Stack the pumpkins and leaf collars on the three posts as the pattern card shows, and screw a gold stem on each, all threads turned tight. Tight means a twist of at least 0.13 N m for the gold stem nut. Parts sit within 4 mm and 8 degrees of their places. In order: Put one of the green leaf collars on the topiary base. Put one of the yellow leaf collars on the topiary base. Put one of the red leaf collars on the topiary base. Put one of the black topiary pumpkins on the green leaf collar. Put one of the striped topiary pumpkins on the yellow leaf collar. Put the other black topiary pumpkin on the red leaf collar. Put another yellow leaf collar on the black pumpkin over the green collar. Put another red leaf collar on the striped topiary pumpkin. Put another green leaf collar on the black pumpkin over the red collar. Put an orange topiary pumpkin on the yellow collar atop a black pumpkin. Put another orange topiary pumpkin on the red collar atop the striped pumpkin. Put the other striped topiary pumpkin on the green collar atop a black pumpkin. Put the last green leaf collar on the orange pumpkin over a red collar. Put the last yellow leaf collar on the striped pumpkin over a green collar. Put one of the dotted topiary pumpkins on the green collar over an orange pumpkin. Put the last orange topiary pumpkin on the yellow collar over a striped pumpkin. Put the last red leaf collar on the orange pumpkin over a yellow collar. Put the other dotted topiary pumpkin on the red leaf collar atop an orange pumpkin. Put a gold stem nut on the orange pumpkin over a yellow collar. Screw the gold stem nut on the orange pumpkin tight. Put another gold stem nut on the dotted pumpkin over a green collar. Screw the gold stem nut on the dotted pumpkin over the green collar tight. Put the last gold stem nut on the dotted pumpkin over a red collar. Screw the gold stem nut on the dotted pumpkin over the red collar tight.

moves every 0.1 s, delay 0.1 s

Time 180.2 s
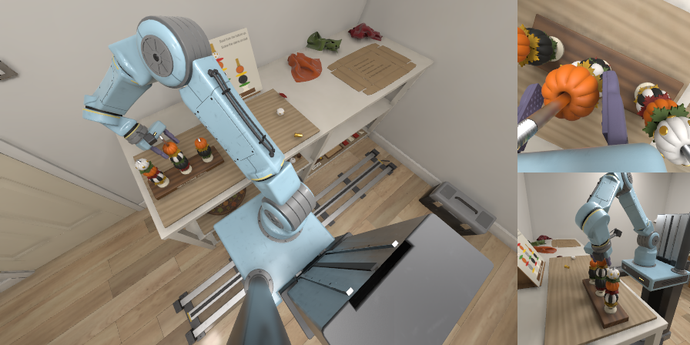C562 R420627333551584482468500405059e464543334

R487477517501497501500
R489476528501494502500
R498482540502491504500
R509490548502489505500
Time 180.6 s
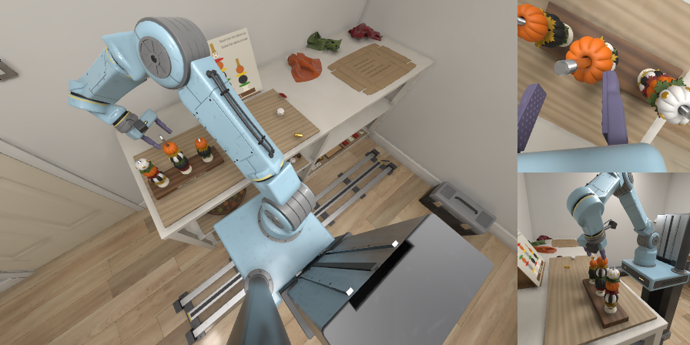C562 R416618340551585486472500404059e463542334

R520497549502488505500
R527503547502488505503e524492515
R533507542502489504500e527492515
R536510540502490504500
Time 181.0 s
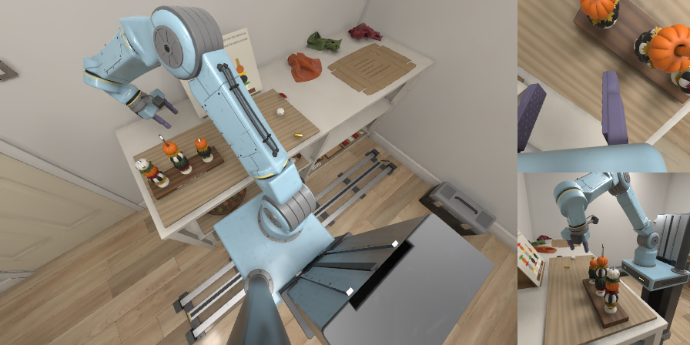C562 R423616360546589496489501401059e471540339

R536511538501490504500
R537510537501490504500
R538512536501491504500
R538512534501491504500
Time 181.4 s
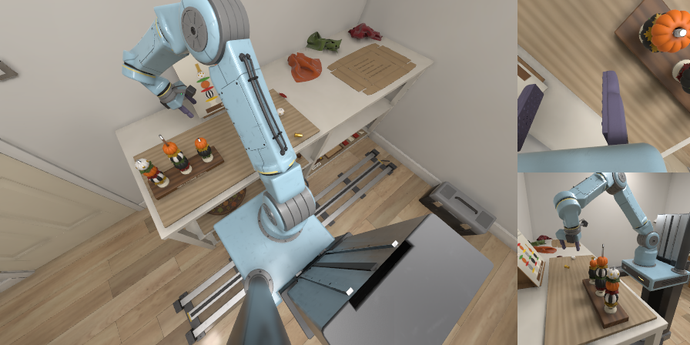C562 R438621377541591504504503400062e483537344

R539512535501491504503
R539512535501491504500e530499513
R539513534500491504500
R539513533500491504500
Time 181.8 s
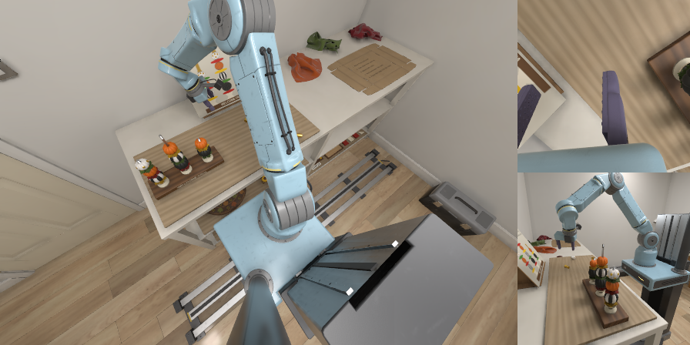C562 R455626393534593510517504402065e495536349

R538513533500491504500
R539513533500491504500
R541513534500491504500
R540512532500491503500
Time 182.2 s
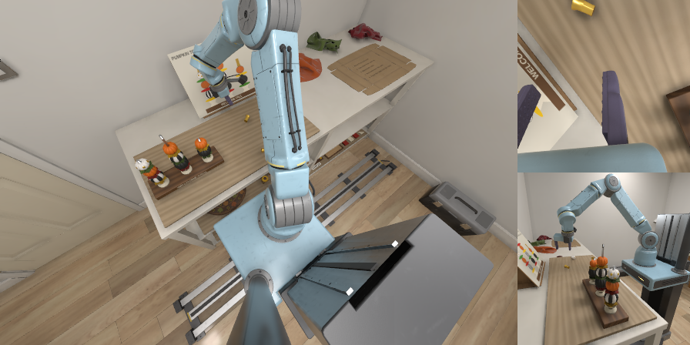C562 R472632407527595514531505405065e507537354

R540513533500491503500e531511514
R540514533500491504500e533514515
R540513533500491504500e532515514
R539513532500491504500
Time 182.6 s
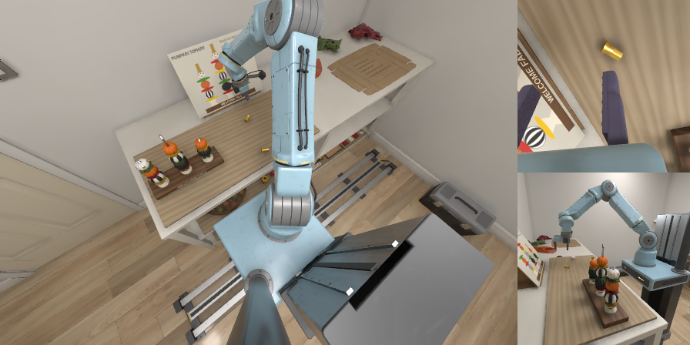C562 R489638422520597516543506410065e519542360

R539513532499491503500
R540514532499491503500
R540514532499491504500
R539513532499492504500
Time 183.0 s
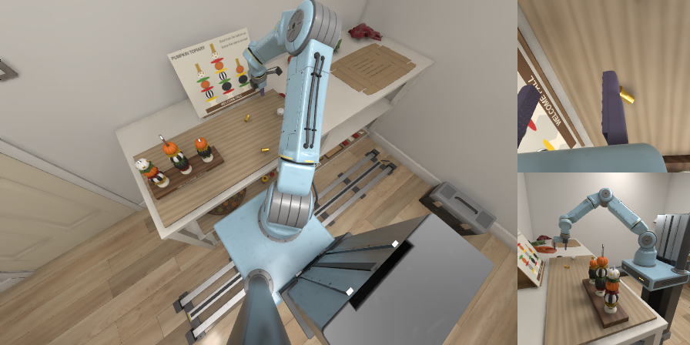C562 R506643436513598517555507417065e532550367

R540513532499492503500
R540513532499491503500
R540514532499491503500
R539514531499492503500e522539513
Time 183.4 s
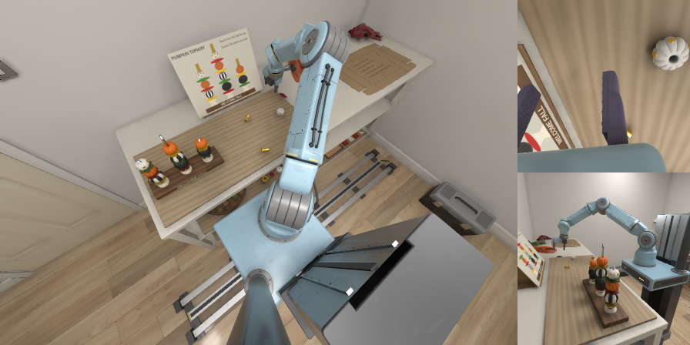C562 R525650452505599516566509425065e546567374

R536515528499492502500
R532515524499493502500
R521516517500495502500
R511516509500497501500
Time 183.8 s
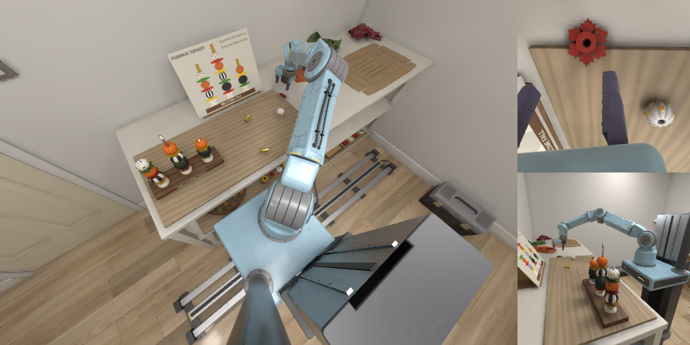C562 R538656462500599514573510432065e551580378

R504509504
R501503501
R500500500
hold
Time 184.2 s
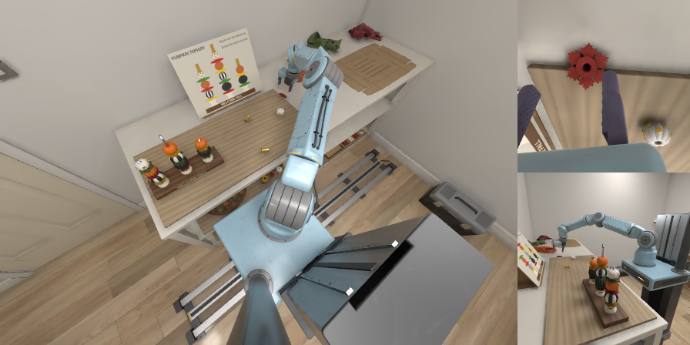C562 R541660465499599514575510434065e551586380

R500501500
R500505498503496503500
R499510496506492506500
R500514496506492506500
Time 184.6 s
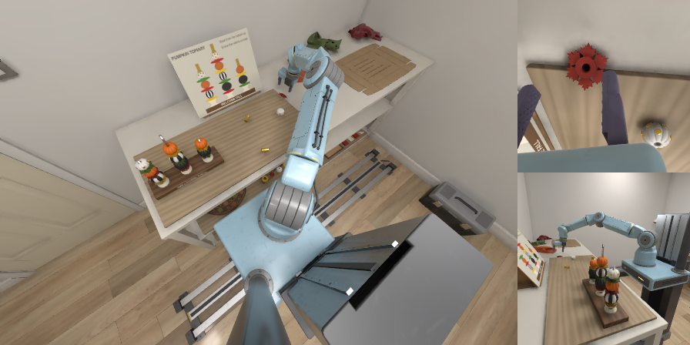C562 R542661465497599516576512436065e553586379

R499516498503495504500
R499518499
R500518500
R499514501501500500500
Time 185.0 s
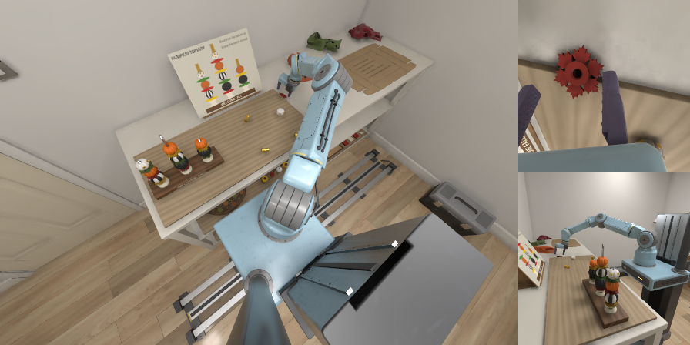C562 R541668464490597520580520443065e558588378

R497510502
R497505502
R498502502
hold
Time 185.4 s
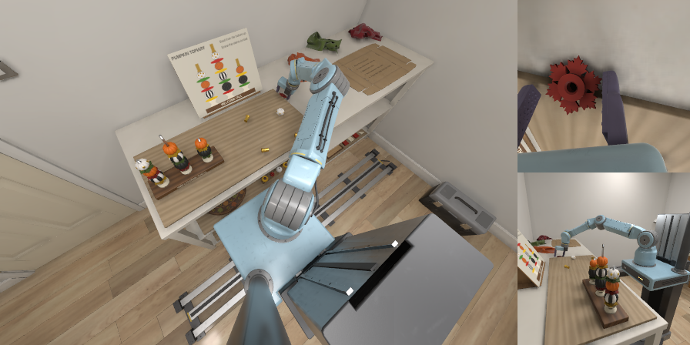C562 R540672464490597521580521443065e558592379

R499500500
R500500500500500500476
hold
R499500500
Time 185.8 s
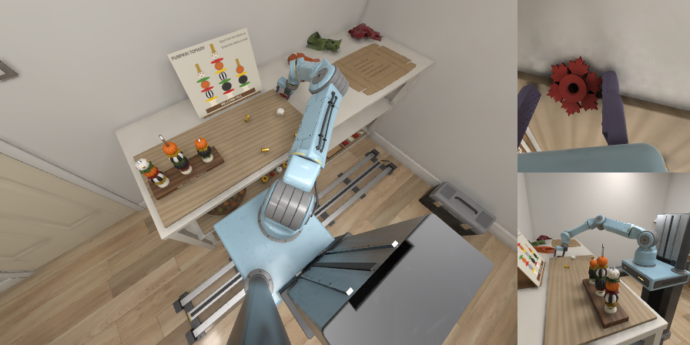C562 R540672465490597521580521443063e557592379

hold
hold
R500500500
R500500500500500500492
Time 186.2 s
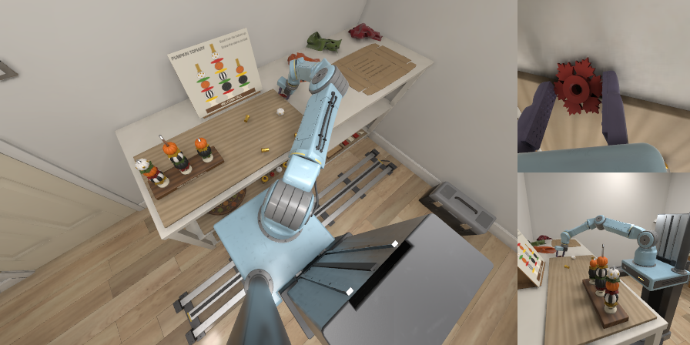C562 R540672465490597521580521443047e557592379

hold
hold
hold
hold
R500491500
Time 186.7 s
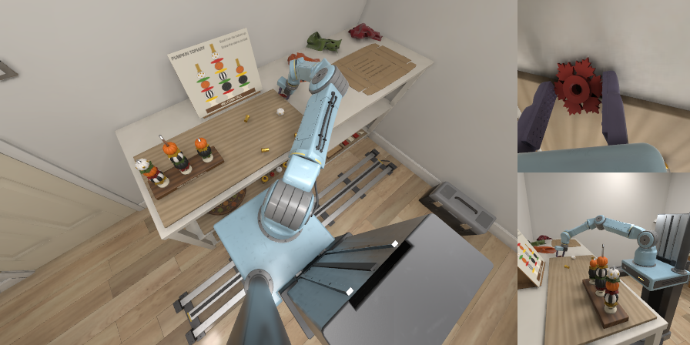C562 R540672465490597521580521443047e557591379

R498480498
R491470492500503499500
R482467485500506498500
R473470478500508497500e491457487
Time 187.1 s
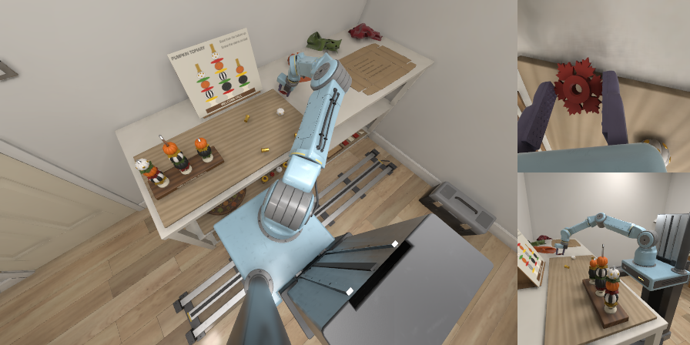C562 R537663462491597522578520441047e556580376

R466476471501510497500
R463480468501511497500
R462480466500512496500
R462481467500512496500
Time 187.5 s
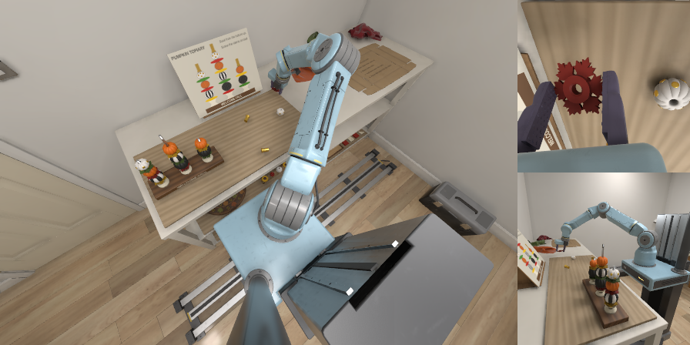C562 R525653451498597524570518431047e551565372

R462482467500512496500
R463482466500511496500e466468485
R463482466500511496500e467472484
R462482465500512496500e465474483
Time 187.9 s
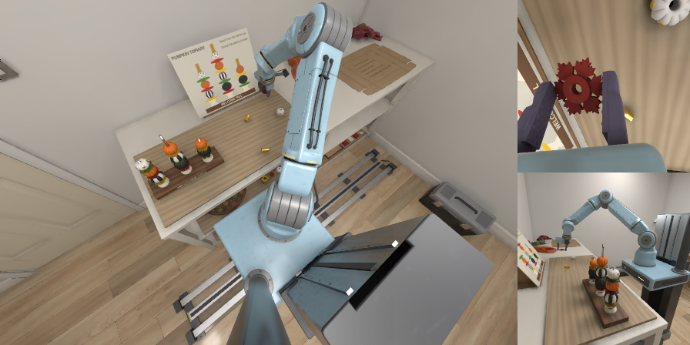C562 R509646437508597524558515420047e536549365

R463483465500511495500e465478482
R463483465500511495500e466480482
R463483464500512495500e468483482
R463483464500511495500
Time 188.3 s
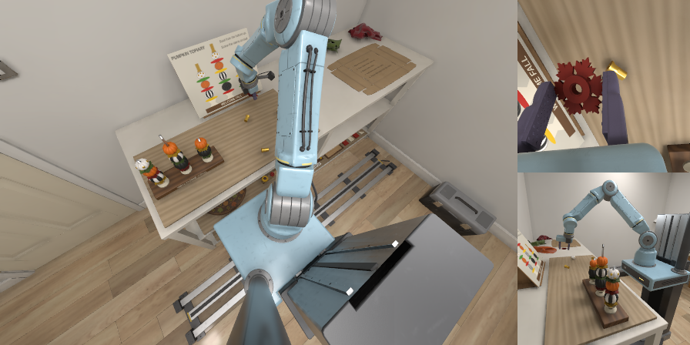C562 R491637419520596522543512410047e518537355

R463483464499511496500
R462483464499511496500
R463483464499511495500
R463483464499511495500
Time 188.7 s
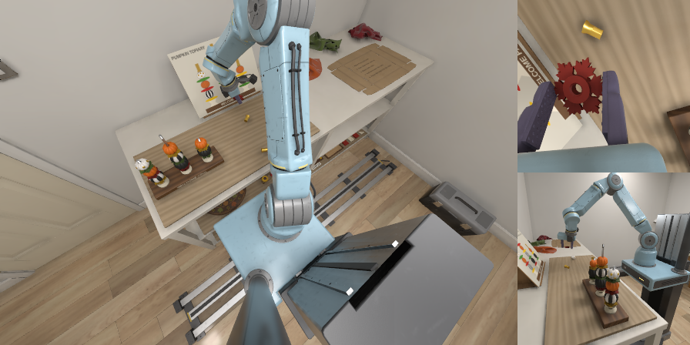C562 R475630403529594518528510404047e505532348

R463483464499511496500
R463483463498511496500
R463483464498511495500e477500491
R462483464498511495500
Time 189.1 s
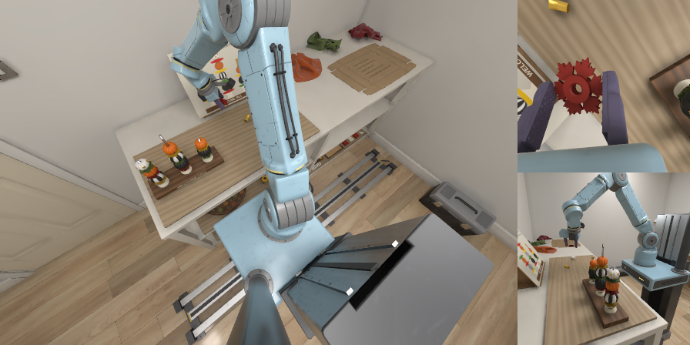C562 R459622387538592511512507401047e495531342

R463484464498511496500
R463484463498510496500
R463484463498510496500
R463484463498511496500
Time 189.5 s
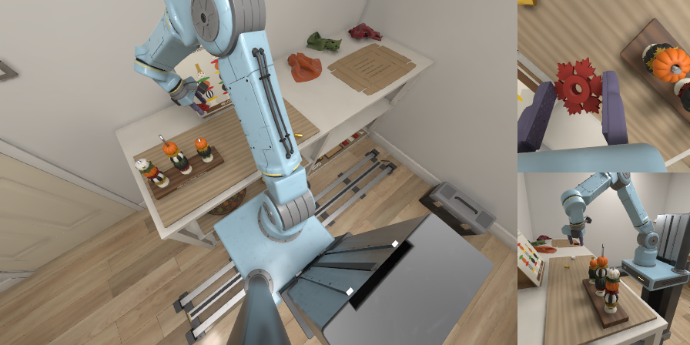C562 R445616373544590504498505400047e487531338

R464484464498511496500
R463483464497511496500
R463483464497510496500e475511494
R465485466497510496500
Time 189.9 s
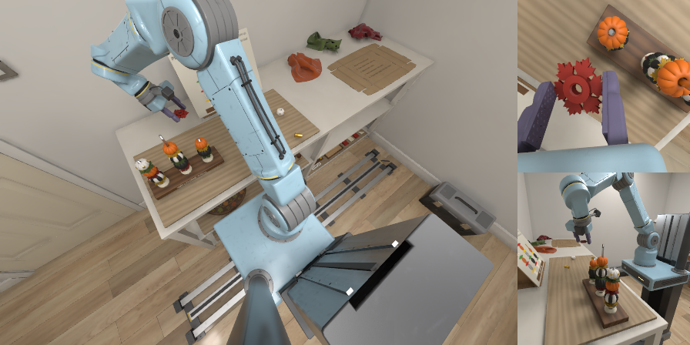C562 R429608357549587493482502402047e476534334

R470487469497509497500
R477490477498507498500
R484493484499504498500
R491497491499502499500
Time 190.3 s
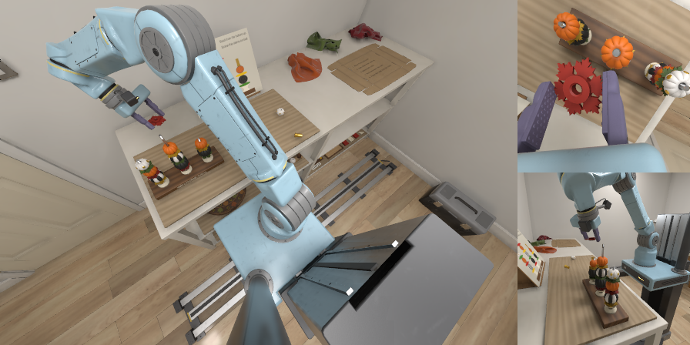C562 R416602344551584484469500405047e466538331

R497499497
hold
hold
R500501500502500499500
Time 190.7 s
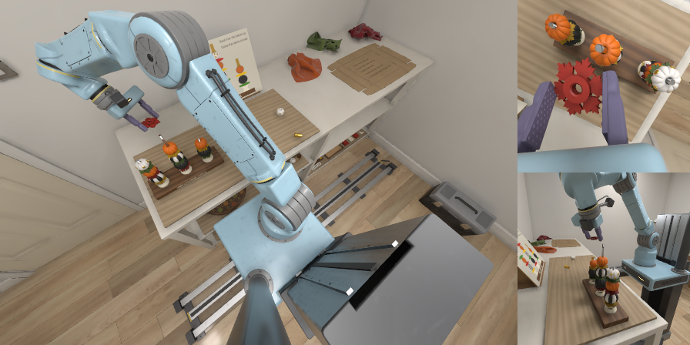C562 R414601341551584482468500405047e464539330

R500502500503500498500
R500502500505500498500
R501502501507500497500
R501502500506500497500
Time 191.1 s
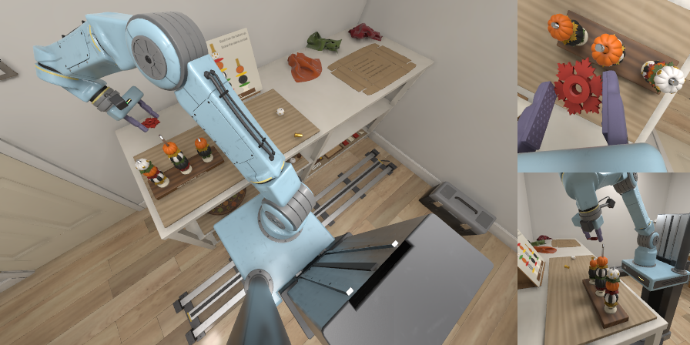C562 R414602342553583486468505406047e464540329

R500502500504500498500
hold
hold
hold
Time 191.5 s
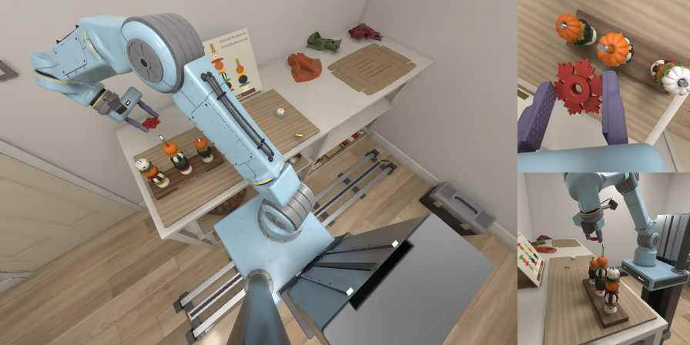C562 R414603342556583491468512406047e462539327

R505501493
R510501486
R512500483
R511500485
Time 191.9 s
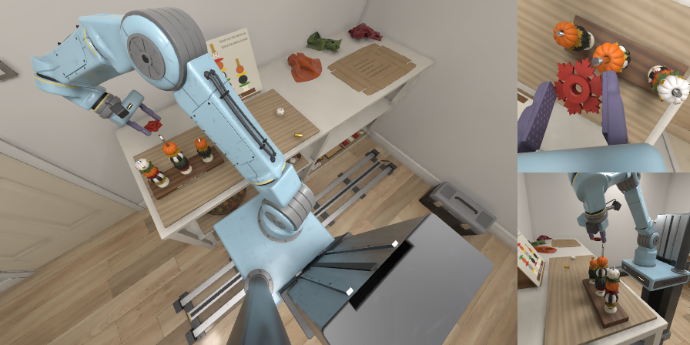C562 R418603337556583491468512406047e465536326

R508502490
R505503494
R502505497
R500506499
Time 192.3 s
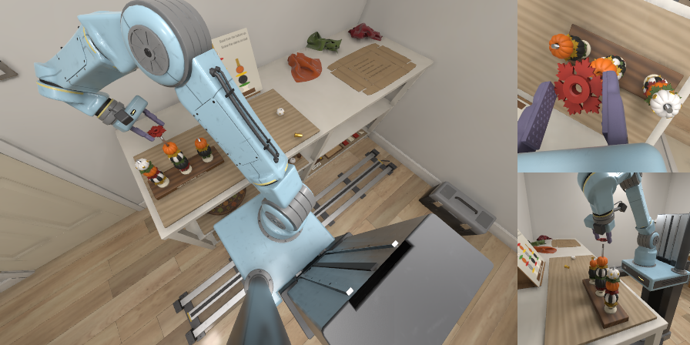C562 R420604334556583491468512406047e467534325

R500508500
R500510500
R500512500
R500515500
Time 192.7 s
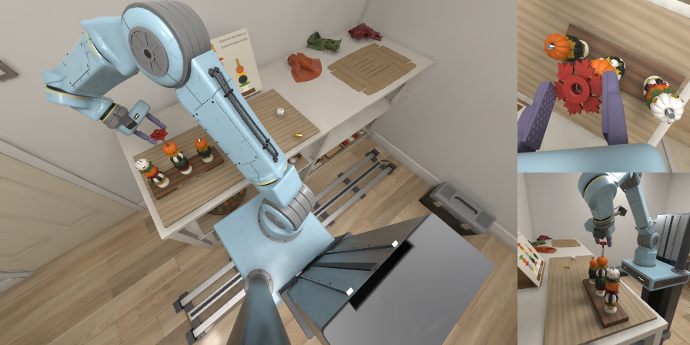C562 R420608334556583491468512406047e466536326

R500525500e494510510
R500533500
R500525500
R500512500
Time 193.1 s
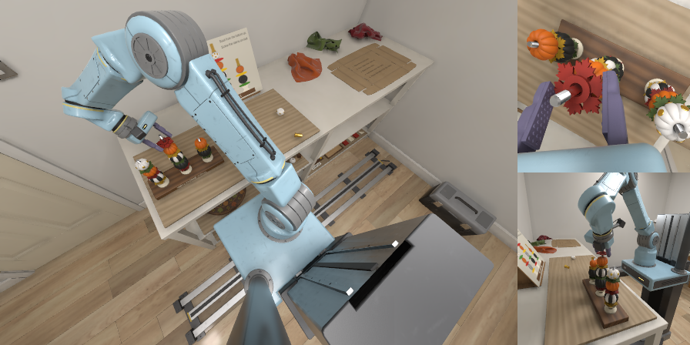C562 R420620334556582491468512406047e464540329

hold
R500501500500500500513
R500500500
hold
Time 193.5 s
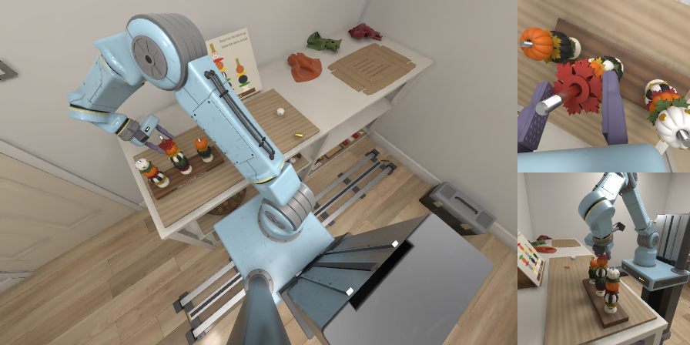C562 R420620334556583491468512406053e463540329

hold
hold
R499500498
R498501496
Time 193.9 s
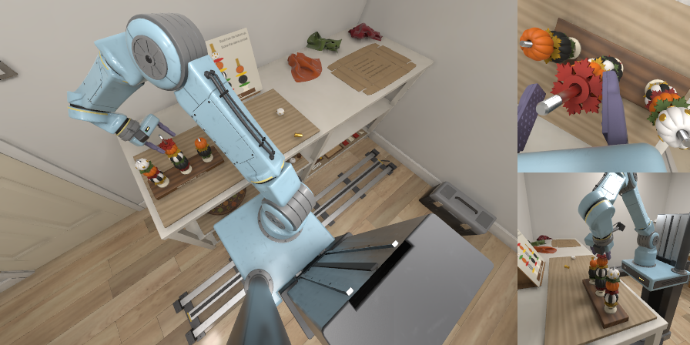C562 R420620334556583491468512406060e463540329

hold
R500500499
hold
hold
R495493501
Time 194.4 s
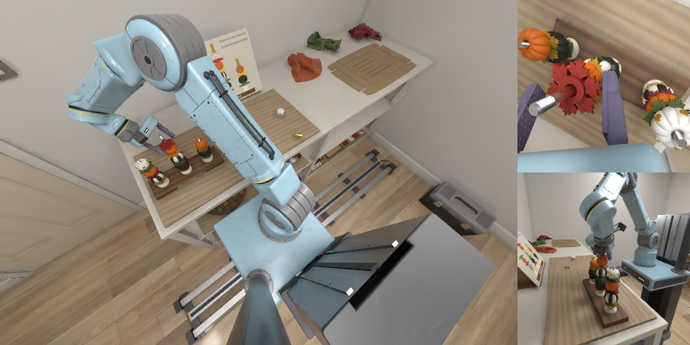C562 R420620333556583491468512406060e463540329

R489485504
R487482517
R490485530
R502494541499501501500
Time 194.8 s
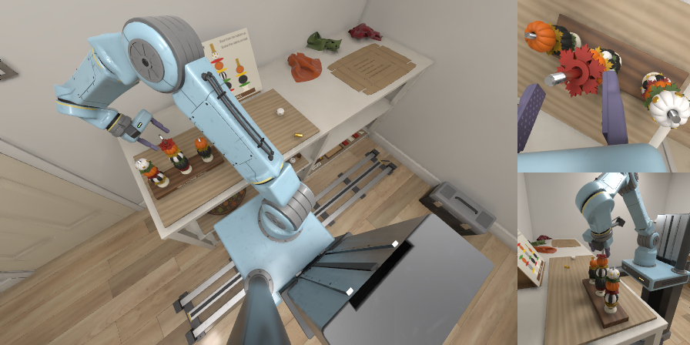C562 R416614338556583491468512406060e461542330

R514502545499502501500
R526507544499501501500
R533511538499501501500
R537512534499501501500e524496519
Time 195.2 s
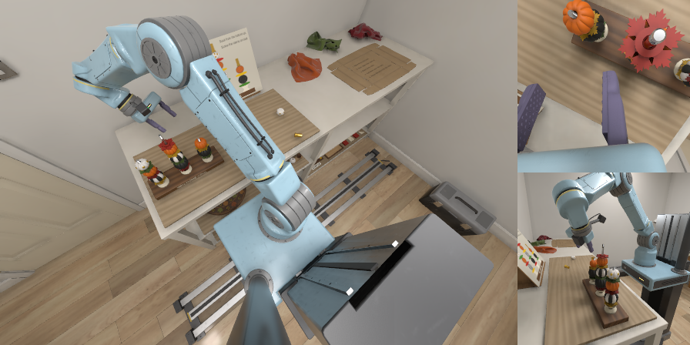C562 R421615354555583489466510406060e465543335

R540512532499501500500e525496518
R541513530499501500500
R541513528
R541514528499501501500
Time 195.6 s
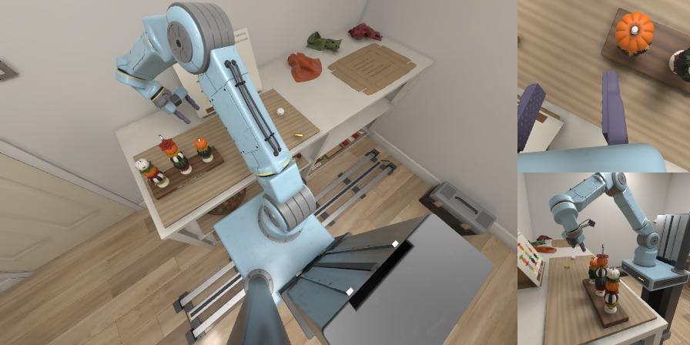C562 R438620368554583487465508407060e475541343

R542514527
R543514526
R543514526499501500500
R543514526e523503516
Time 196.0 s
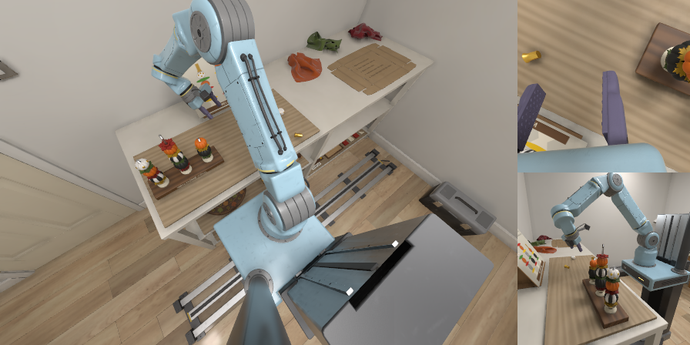C562 R456627380553583485464507407060e485540348

R543514526499501501500
R543515526
R543515525
R543515525499500500500
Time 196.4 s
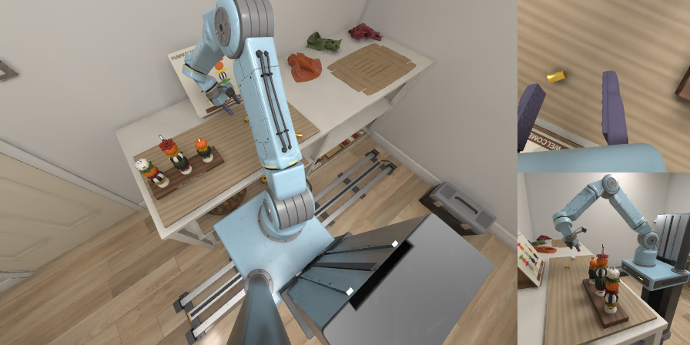C562 R477634393552584483462505408060e496542356

R543514525499501501500
R544515525499501501500
R544515525
R543514525499501500500e523513516
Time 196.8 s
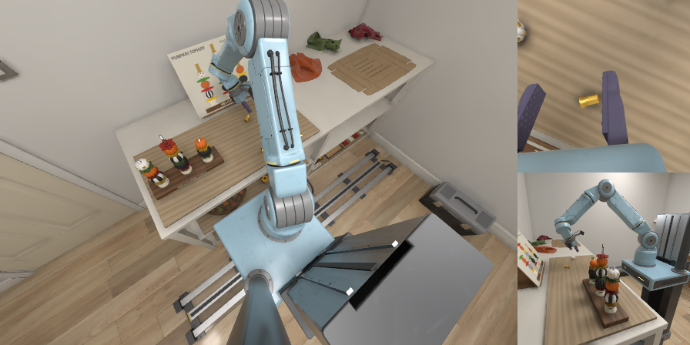C562 R493640403551584481461503408060e503545361

R543514525
R544515525
R543515525500500501500
R538516522499501501500
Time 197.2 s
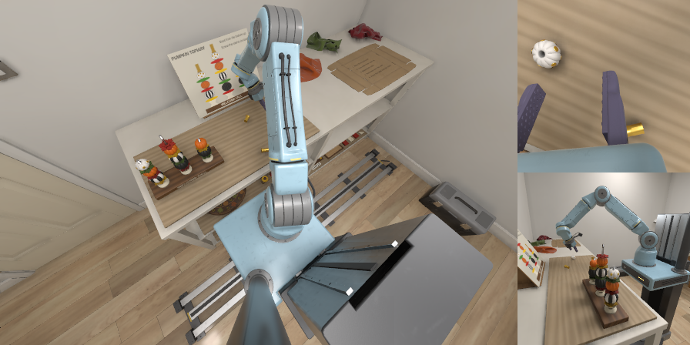C562 R512646414551584479460501408060e512551368

R534516519
R522517513
R512515507
R505510503500500500500
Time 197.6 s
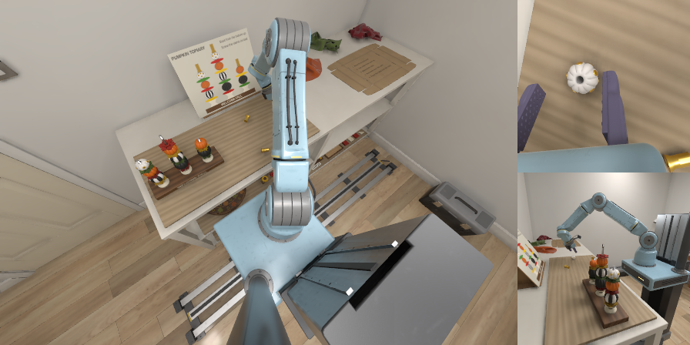C562 R527654423550584478459500409060e519560374

hold
hold
hold
R498511500
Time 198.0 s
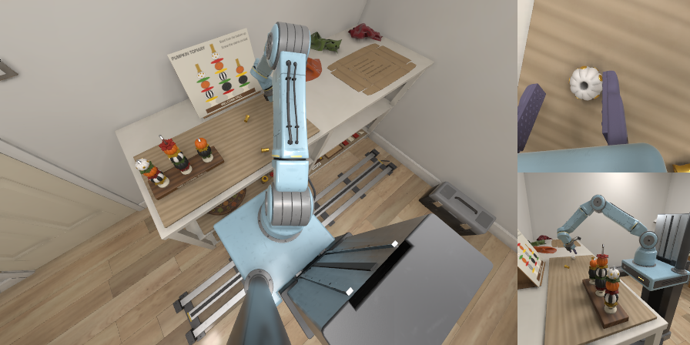C562 R528656423550584478459500409060e519561374

R497522500
R498526500e502517509
R500523500
R502517502
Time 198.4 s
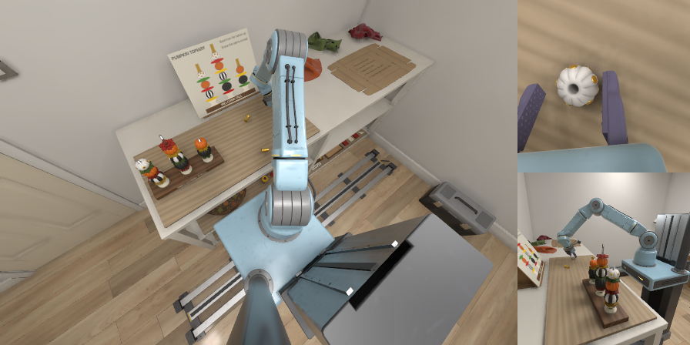C562 R527664423550584478459500409060e519566377

R501512504
R501506504
R502503504
hold
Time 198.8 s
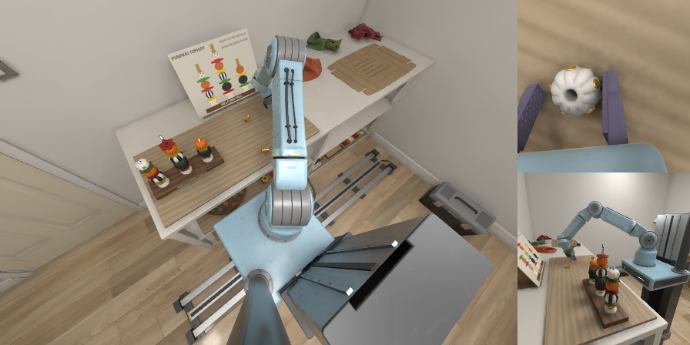C562 R527669425550584478459500409060e519570379

hold
hold
R500500500500500500475
hold
hold
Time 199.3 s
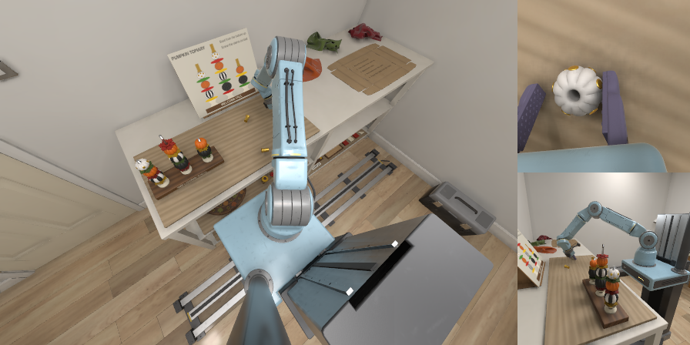C562 R528669425550584478459500409056e519571379

hold
hold
hold
R500500501500500500492
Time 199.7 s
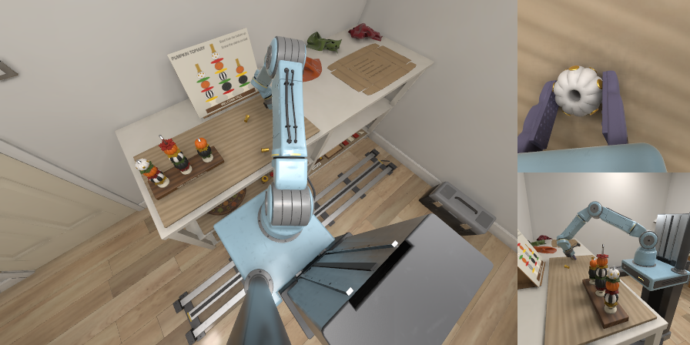C562 R528669425550584478459500409041e519571379

hold
R500500500
hold
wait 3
R500490500
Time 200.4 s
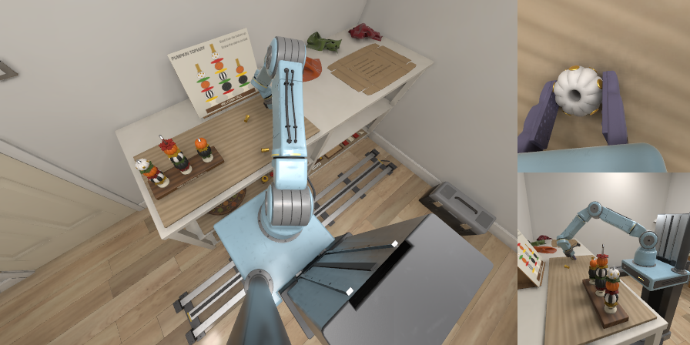C562 R528669425550584478459500409041e519571379

R498479499
R491470493
R481467487
R470469480500499500500
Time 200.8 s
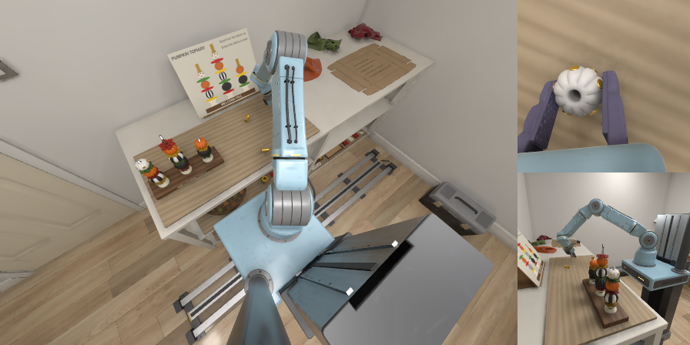C562 R526661424550584478459500409041e518565377

R463475475
R459477472499499500500e484477483
R458477471
R459478471500499500500
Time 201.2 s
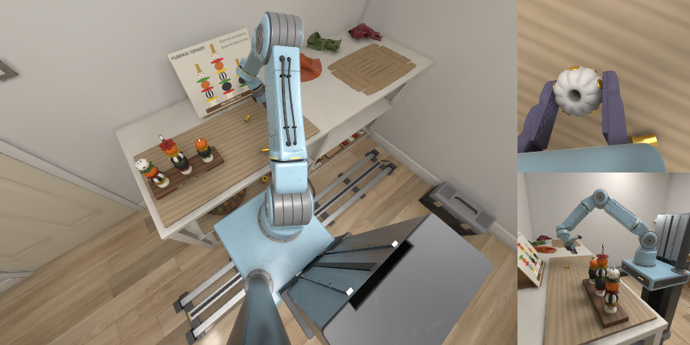C562 R509648412550584479461500408041e510551367

R458478471
R459478471
R459478472499499500500
R459479472
